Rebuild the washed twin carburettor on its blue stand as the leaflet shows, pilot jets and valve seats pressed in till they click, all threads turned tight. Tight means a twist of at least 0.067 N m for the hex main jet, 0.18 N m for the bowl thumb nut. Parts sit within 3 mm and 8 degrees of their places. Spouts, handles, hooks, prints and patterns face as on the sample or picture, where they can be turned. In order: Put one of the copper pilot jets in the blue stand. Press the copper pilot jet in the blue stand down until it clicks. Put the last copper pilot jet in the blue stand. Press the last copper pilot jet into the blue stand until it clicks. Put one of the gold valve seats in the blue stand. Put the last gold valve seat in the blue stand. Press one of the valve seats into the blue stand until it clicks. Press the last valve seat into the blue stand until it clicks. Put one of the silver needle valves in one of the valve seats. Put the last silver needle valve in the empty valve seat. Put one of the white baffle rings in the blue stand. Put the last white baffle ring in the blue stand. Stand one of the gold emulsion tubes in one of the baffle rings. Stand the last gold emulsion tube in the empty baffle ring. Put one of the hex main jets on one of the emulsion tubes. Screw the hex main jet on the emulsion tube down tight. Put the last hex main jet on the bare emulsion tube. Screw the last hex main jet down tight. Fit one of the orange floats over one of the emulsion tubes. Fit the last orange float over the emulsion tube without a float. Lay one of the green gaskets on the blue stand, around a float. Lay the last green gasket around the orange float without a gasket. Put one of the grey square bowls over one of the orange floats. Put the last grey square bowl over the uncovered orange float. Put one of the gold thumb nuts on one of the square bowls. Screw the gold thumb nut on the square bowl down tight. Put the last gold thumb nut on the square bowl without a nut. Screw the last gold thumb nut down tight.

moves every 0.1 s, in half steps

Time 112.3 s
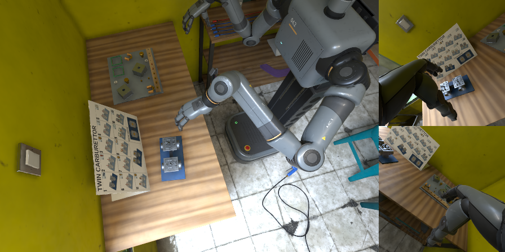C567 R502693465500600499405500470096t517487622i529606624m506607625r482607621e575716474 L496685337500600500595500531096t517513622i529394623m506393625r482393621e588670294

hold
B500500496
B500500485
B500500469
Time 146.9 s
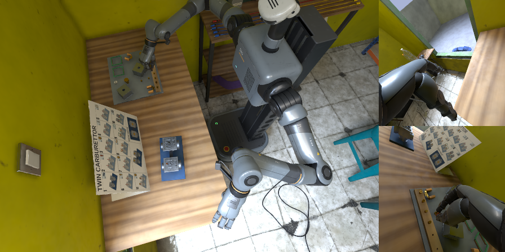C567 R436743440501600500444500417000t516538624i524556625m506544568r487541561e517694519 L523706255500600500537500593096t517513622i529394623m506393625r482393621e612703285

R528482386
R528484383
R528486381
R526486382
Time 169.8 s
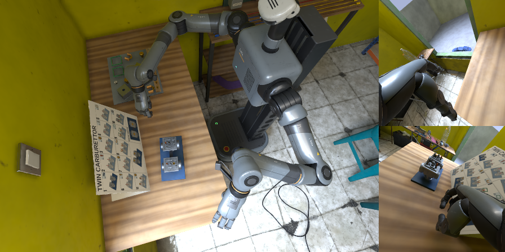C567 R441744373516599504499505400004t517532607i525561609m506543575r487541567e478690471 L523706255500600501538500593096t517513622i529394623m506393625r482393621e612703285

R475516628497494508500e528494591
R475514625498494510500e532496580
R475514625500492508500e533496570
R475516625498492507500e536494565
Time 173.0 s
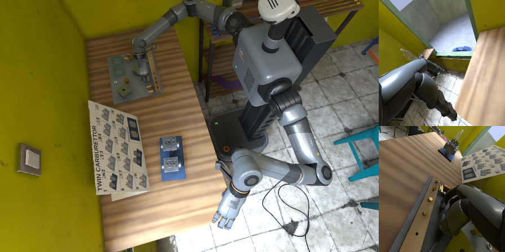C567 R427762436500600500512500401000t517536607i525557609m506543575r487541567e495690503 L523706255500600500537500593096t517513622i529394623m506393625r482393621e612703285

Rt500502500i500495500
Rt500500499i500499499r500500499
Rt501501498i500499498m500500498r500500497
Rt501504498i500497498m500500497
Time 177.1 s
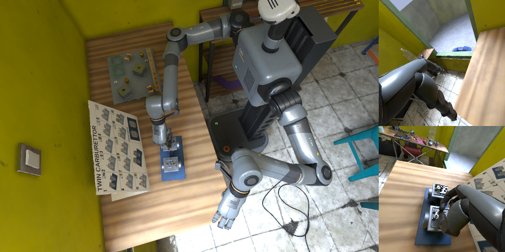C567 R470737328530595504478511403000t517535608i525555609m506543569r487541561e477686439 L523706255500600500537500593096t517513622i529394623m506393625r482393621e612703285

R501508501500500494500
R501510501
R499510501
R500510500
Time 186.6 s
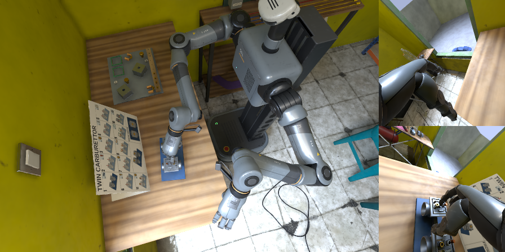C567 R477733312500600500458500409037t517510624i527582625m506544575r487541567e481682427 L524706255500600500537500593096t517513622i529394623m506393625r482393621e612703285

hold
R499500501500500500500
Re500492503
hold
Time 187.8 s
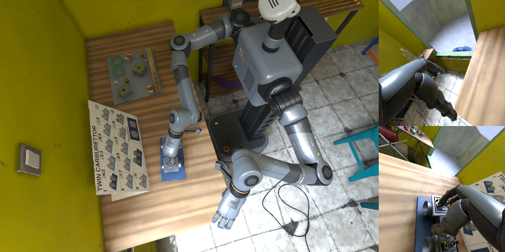C567 R477738312500600500458500409037t517510624i527583625m506544575r487541567e481684426 L523706255500600500537500593096t517513622i529394623m506393625r482393621e612703285

R501518504
R501520504
R500524503
hold
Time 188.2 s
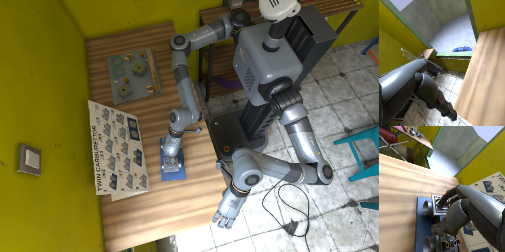C567 R477738312499600498458497409037t517510624i527583625m506544575r487541567e481685427 L524706256500600500538500593096t517513622i529394623m506393625r482393621e612703285

R500524503
hold
hold
R500512500506500497500
R500498500504500499500
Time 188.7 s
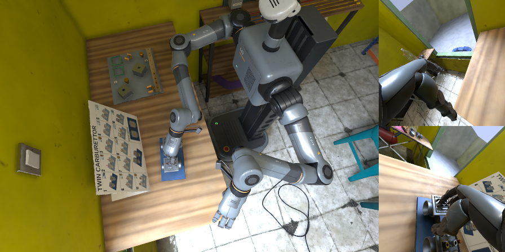C567 R477738312499600497458497409037t517510624i527583625m506544575r487541567e481685427 L524706256500600500537500593096t517513622i529394623m506393625r482393621e612703285

R500476500
R500452500
R503444500503500500500e500462497
R503454500504500499500
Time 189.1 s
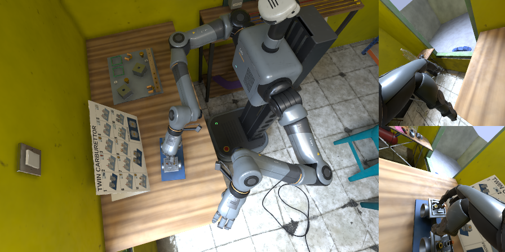C567 R477732312499600499458498409037t517510624i527583625m506544575r487541567e481680427 L523706255500600500537500593096t517513622i529394623m506393625r482393621e612703285

R500472500
hold
hold
hold
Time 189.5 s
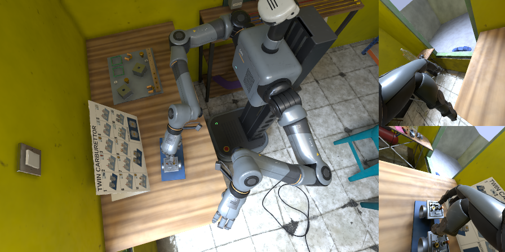C567 R477727312500600500458500409037t517510624i527583625m506544575r487541567e481678426 L523706255500600500537500593096t517513622i529394623m506393625r482393621e612704285

hold
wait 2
Rt500499500i500501500
Rt500494501i501507501
Rt500486500i501513500
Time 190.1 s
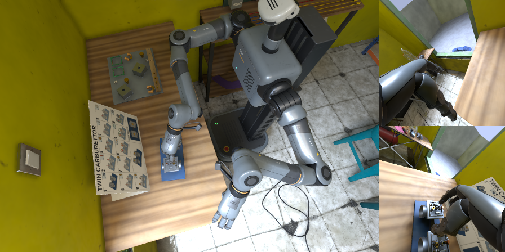C567 R477727312500600501458500409038t517509624i527583625m506544575r487541567e481678426 L523706255500600500537500593096t517513622i529394623m506393625r482393621e612704285

Rt501485500i502519499
Rt500486498i501513498
Rt500491498
Rt500494498i500502500
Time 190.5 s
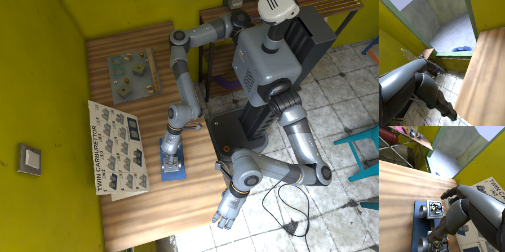C567 R477727312500600500458500409066t517491623i529603624m506544575r487541567e481678426 L523706255500600500537500593096t517513622i529394623m506393625r482393621e612704285

hold
Ri500502500
Rt500499500
hold
R497500506t500511502i500496501
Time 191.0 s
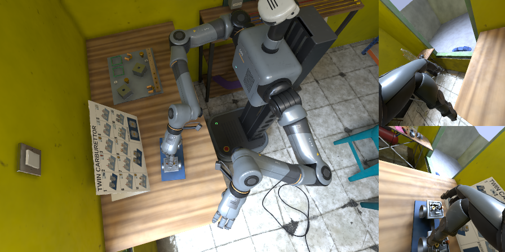C567 R477727312500600500458500409070t517487622i529603624m506544575r487541567e481678426 L523706255500600500537500593096t517513622i529394623m506393625r482393621e612704285

R491502517500504500500i499491501
R481504535500510500500t500511501i499490500
R464508564500516500500t500509498i499493499
R451510588500520500500t500510492
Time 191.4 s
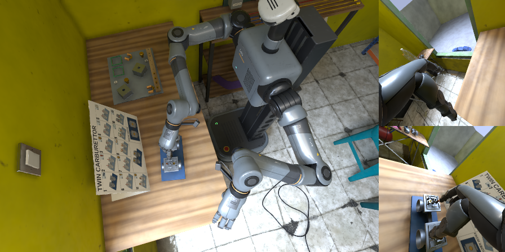C567 R474728318500600500453500412052t517499624i528591627m506544575r487541567e478679434 L524706255500600501537500593096t517513622i529394623m506393625r482393621e612704285

R443512600499524499500t500512486i500495492
R440514606501526499500t500511486i499491486e486498590
R442514607501526499500t500510491i499490485
R442512607500526500500t500511496i499490490
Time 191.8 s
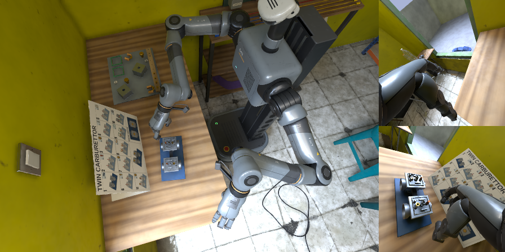C567 R460731342500600500436500423029t517516609i527580613m506544575r487541567e476680454 L523706255500600500538500593096t517513622i529394623m506393625r482393621e612703285

R442512607500526500500t500511499i499489496
R439512607501528499500t500511500i499489499e510496581
R440512606501528499500i499488500e515490577
R442512604500526500500i500495500
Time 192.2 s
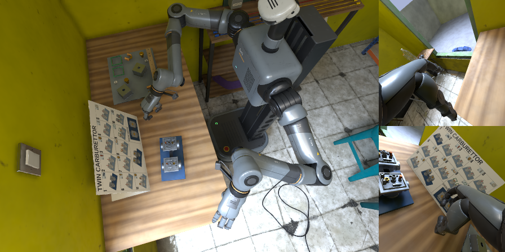C567 R446733366500600499421500439010t517529608i526566609m506544575r487541567e478680473 L523706255500600500538500593096t517513622i529394623m506393625r482393621e612703285

R442512604500526500500t500503500i500495500
R442512607501526499500t500494499i500498499r500500499
R443512609503526500500t500494500i500499500r500499500
R446512609501526501500t500501500i500499500e531486556
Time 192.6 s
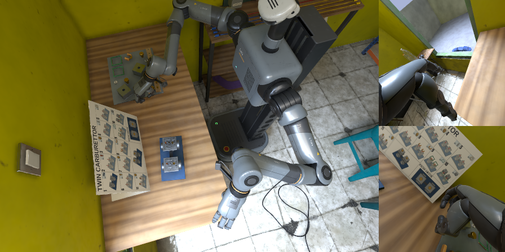C567 R433736389501600499411500455010t517527607i525562608m506544575r487540566e484680488 L523706255500600500537500593096t517513622i529394623m506393625r482393621e612703285

R453512613500528500500t500503500
R461512616500528500500t500504500
R469514619500528500500t500500499i500499500r500501500
R478512617500526500500t500501499i500498499m500500498r500501498
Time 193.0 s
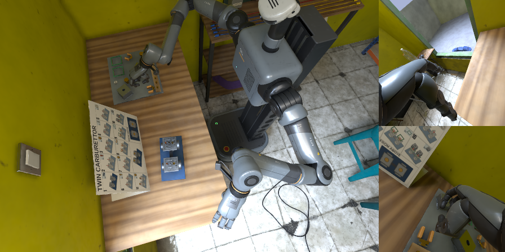C567 R425739411500600499404500472006t517530608i525561609m506544575r487540567e493677501 L523706255500600500537500593096t517513622i529394623m506393625r482393621e612703285

R488512618500526500500t500502500i500500501m500500501r500501500
R495512620500526500500t500501500i500499500m500500499
R500512623501526501500t500500501i500501501m500500501r500500501
R505512622501526501500t500501500
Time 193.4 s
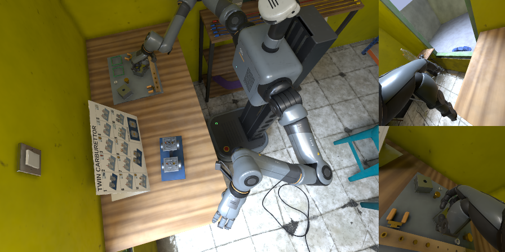C567 R422742441500600499400500495004t517531607i525560609m506544574r487541567e505673512 L523706255500600500537500593096t517513622i529394623m506393625r482393621e612703285

R506512623501526499500
R506514620501524499500
R506514615500524500500
R505516608500524500500
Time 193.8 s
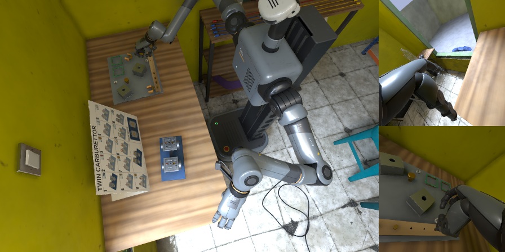C567 R423745464500600499401500511004t517532607i525561609m506544575r487541567e517667518 L523706255500600500538500593096t517513622i529394623m506393625r482393621e612703285

R505522599500522500500
R503528585500518500500
R504538562500512500500
R502544540501508499500
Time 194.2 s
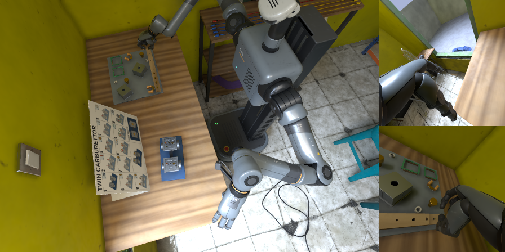C567 R424750484500600499404500526004t517532607i525561609m506544575r487541567e522664520 L524706255500600500537500593096t517513622i529394623m506393625r482393621e612703285

R501542518
R500532506
R500516500
hold
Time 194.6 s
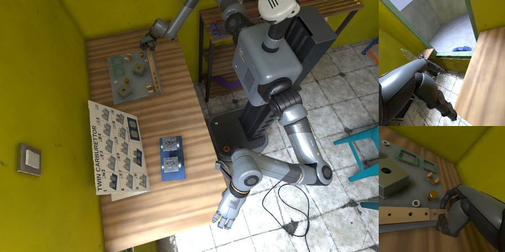C567 R424758488501600499404501529004t517532607i525561609m506544575r487541567e520667520 L523706255500600500537500593096t517513622i529394623m506393625r482393621e612703285

hold
hold
hold
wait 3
R499500499e503512503
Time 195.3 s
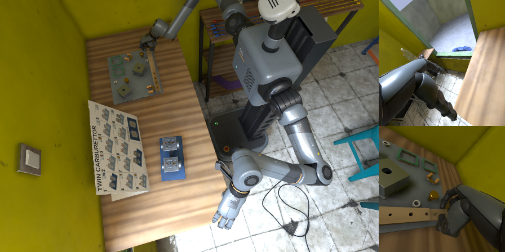C567 R424758488500600499404501529004t517532607i525561609m506544575r487541567e520667520 L523706255500600500537500593096t517513622i529394623m506393625r482393621e612703285

Re505518506
R501502499
Re504516504
Re505524506
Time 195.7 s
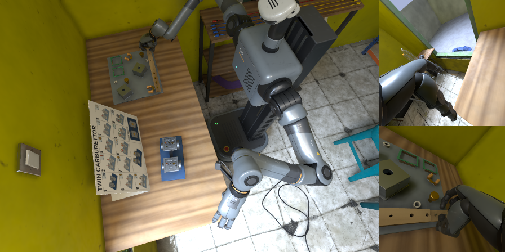C567 R424758488500600499404501529004t517532607i525561609m506544575r487541567e521670521 L523706255500600500537500593096t517513622i529394623m506393625r482393621e612703285

R501502499e505524506
Re510522507
R499500499501498501500e510528507
R500502497e510540507
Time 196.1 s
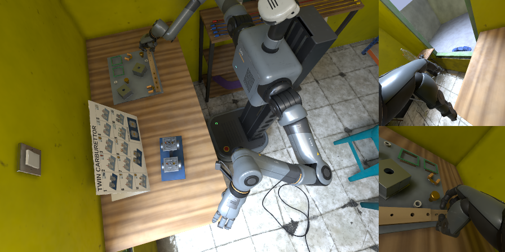C567 R424758487500600499404500529004t517532607i525561609m506544575r487541567e523676522 L523706255500600500538500593096t517513622i529394623m506393625r482393621e612703285

Re515550510
Re515556508
R500500500e515564505
R500500497e517574501
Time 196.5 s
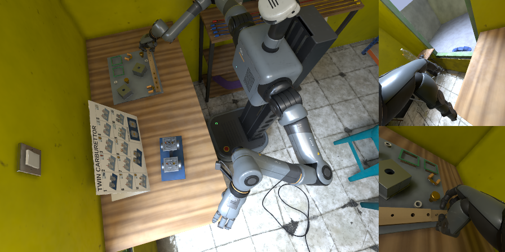C567 R424758488500600499404500529004t517532607i525561609m506544575r487541567e526688524 L524707255500600500537500593096t517513622i529394623m506393625r482393621e612703285

R501502499e514564498
R500500500500500500500e506532497
hold
hold
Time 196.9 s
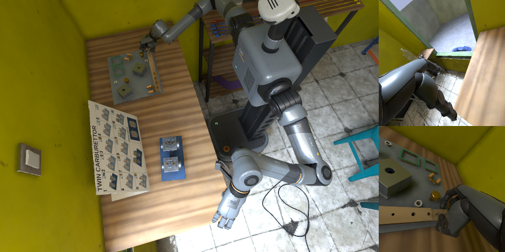C567 R425758488500600499404500529004t517532607i525561609m506544575r487541567e528696524 L523706255500600500538500593096t517513622i529394623m506393625r482393621e612703285

R499498499
hold
R500506500
R499512499499498499500
R499516499
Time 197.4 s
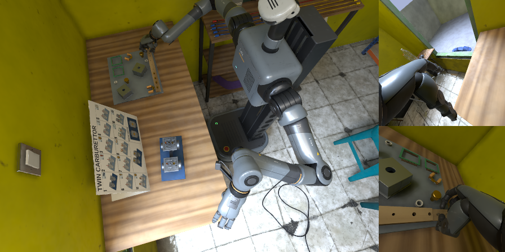C567 R424759487500600499404500529004t517532607i525561609m506544575r487541567e528697523 L523706255500600500537500593096t517513622i529394623m506393625r482393621e612703285

R500516500
R500512500
hold
hold
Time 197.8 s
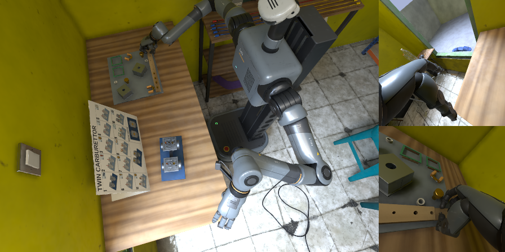C567 R424762487501600498404501528004t517532607i525561609m506544575r487541567e528699523 L523706255500600500537500593096t517513622i529394623m506393625r482393621e612703285

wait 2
Rt500503500i500496499
Rt500504500i500495499
Rt500504500i500495500
Rt500503500i500496500
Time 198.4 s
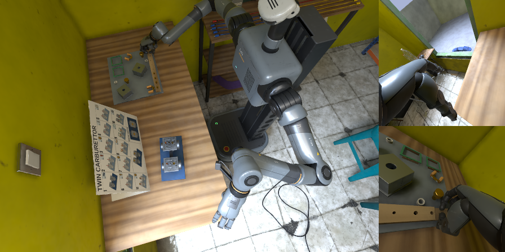C567 R424762487500600498404501528000t518535607i525556609m506544575r487541567e528699523 L523706255500600500537500593096t517513622i529394623m506393625r482393621e612703285

Rt500503500i500495500
Rt500503500i500495500
Rt500504500
Rt500500499i500499499
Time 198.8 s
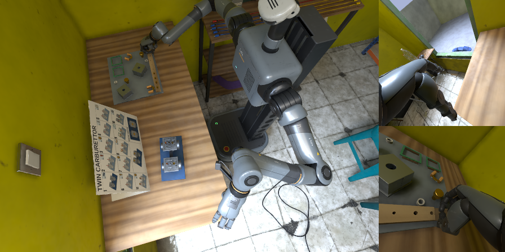C567 R424762487500600498404501528000t517538608i524552610m506544575r487541567e528699523 L524706255500600500537500593096t517513622i529394623m506393625r482393621e612703285

Rm500500498r500500498
Rm500500497
Rt500502499i500498499r500500497
Rt500502500m500500498
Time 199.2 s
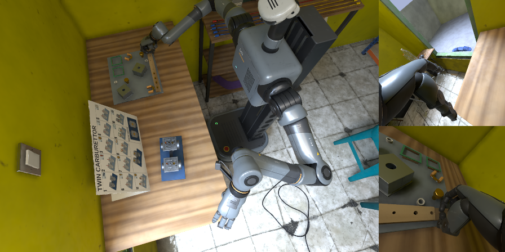C567 R424762487500600498404501528000t517537607i524552609m506544572r487541564e528699523 L523706255500600500537500593096t517513622i529394623m506393625r482393621e612703285

hold
R500494500
R500482500
R500468494
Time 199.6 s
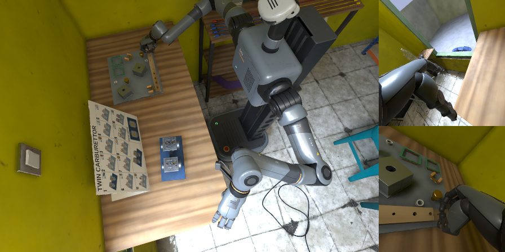C567 R424759487500600498404501528000t517537608i524552609m506544571r487541563e528698523 L523706255500600500537500593096t517513622i529394623m506393625r482393621e612703285

R501458480500496500500
R503456462500492500500
R502462438499486499500
R503472418497482497500
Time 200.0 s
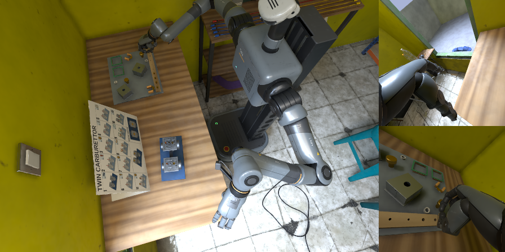C567 R425751477501600498402501520000t517537608i524552609m506544571r487541563e526695523 L524706255500600500537500593096t517513622i529394623m506393625r482393621e612703285

R503478401496478498500
R503482393496476498500
R505486386496476498500e456528470
R506488381496476498500e450526465
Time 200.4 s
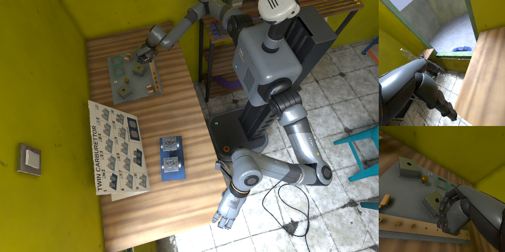C567 R425747456502600496400503505000t517537608i524552609m506544571r487541563e517700518 L523706255500600500537500593096t517513622i529394623m506393625r482393621e612703285

R511488380496474498500
R514488380496474498500
R519486380497474497500
R523488382497474497500
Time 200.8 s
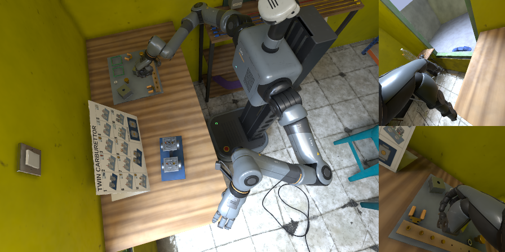C567 R429744426505600494402504482000t517537608i524552609m506544571r487541563e506707508 L523706255500600500537500593096t517513622i529394623m506393625r482393621e612703285

R528488381494472497500
R532488385496472496500
R537488385497474497500
R539488387497474497500e459510437
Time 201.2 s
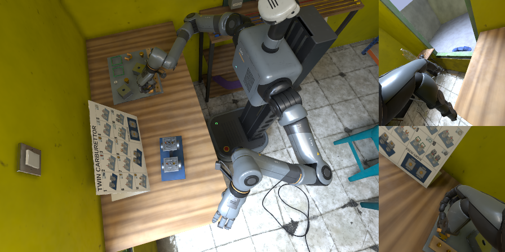C567 R437741400509599494407506463000t517537608i524552609m506544571r487541563e496712495 L523706255500600500537500593096t517513622i529394623m506393625r482393621e612703285

R540488385496474496500e461504435
R540488385496474496500
R542488387497474497500
R543486385497472497500
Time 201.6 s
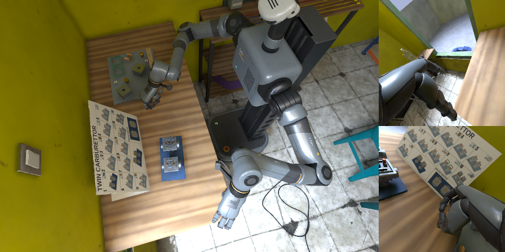C567 R446738375513599494417507444000t517537608i524552609m506544571r487541563e488713479 L523706255500600500537500593096t517513622i529394623m506393625r482393621e612703285

R540486385496472496500
R539488387496474496500
R542488387497474497500
R542486384497474497500
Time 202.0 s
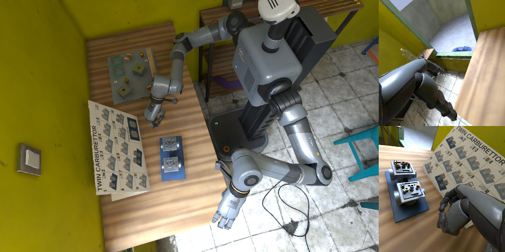C567 R456736350517599496431509428000t517537608i524552609m506544571r487541563e483712459 L523706255500600500537500593096t517513622i529394623m506393625r482393621e612703285

R540486385499474496500
R542486384499474496500e499470400
R542486387497474497500e504464403
R539488389497476497500
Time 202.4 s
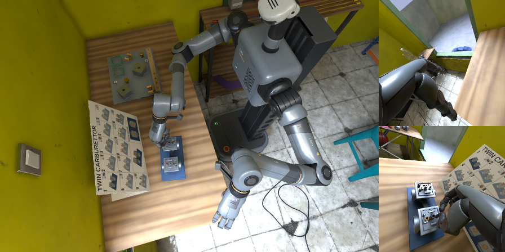C567 R465733325520598500447511416000t517537608i524552609m506544571r487541563e483705436 L523706255500600500537500593096t517513622i529394623m506393625r482393621e612703285

R536490398497478497500
R533494406497478497500
R529502415497480497500
R522512433499486499500
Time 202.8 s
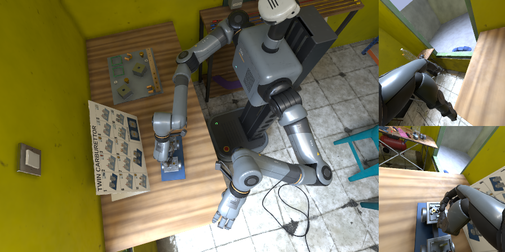C567 R472732307523597503461512409000t517537608i524552609m506544571r487541563e489698416 L523706255500600500537500593096t517513622i529394623m506393625r482393621e612703285

R511522462497492500500
R502526487
R496518501
hold
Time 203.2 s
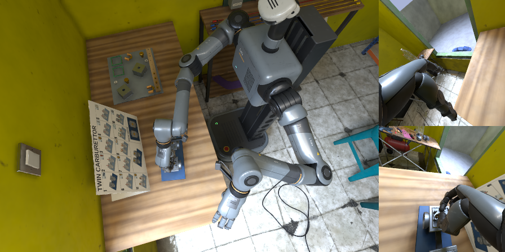C567 R474737302523597503464511407000t517537608i524552609m506544571r487541563e493698410 L523706255500600500537500593096t517513622i529394623m506393625r482393621e612703285

hold
hold
hold
hold
hold
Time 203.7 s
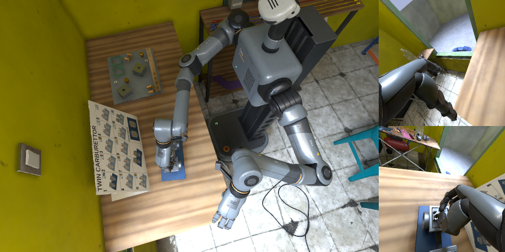C567 R474737302523597503464511407000t517537608i524552609m506544571r487541563e493698411 L523706255500600500537500593096t517513622i529394623m506393625r482393621e612703285

hold
hold
R500506500
R500510500
R500512500
